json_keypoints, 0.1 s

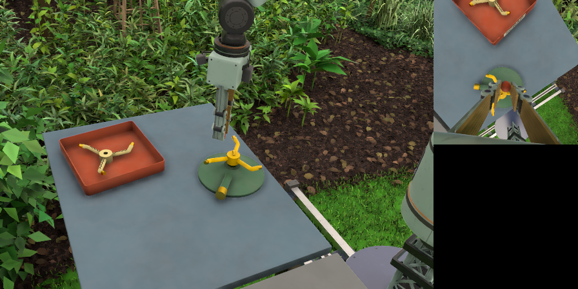R 522 542 148, 2 1 -100, 51 -86 0, 27. Base. Camera -197 1253 833, 58 -56 -59, -66 -75 7
{"arm": {"points": [519.6, 540.1, 268.2, 510.3, 562.1, 148.2, 534.3, 521.2, 148.2]}, "base": [0.0, 0.0, 0.000]}

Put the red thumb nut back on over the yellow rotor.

{"arm": {"points": [486.4, 528.9, 255.2, 480.0, 537.2, 135.3, 491.9, 521.0, 135.2]}, "base": [-0.1, 0.0, 0.000]}
